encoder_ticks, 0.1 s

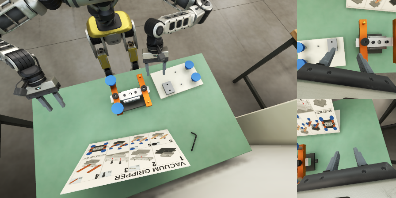R joints 62 72 -56 118 -117 73 42, 491 -318 187, 58 2 -82, 4 -100 0, 43. L joints 77 46 -72 121 -115 94 55, 449 153 173, 40 -2 -92, -24 -97 -9, 68. Torso joints 415. Base. Camera 758 -6 762, -30 13 -94, 30 95 4
2751,2870,1413,3390,715,2883,2527,43,2926,2567,1228,3424,735,3113,2678,68,415,0,0,2048

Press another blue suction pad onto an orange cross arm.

2751,2869,1413,3390,714,2884,2527,43,2900,2647,1234,3439,696,3098,2712,68,415,0,0,2048
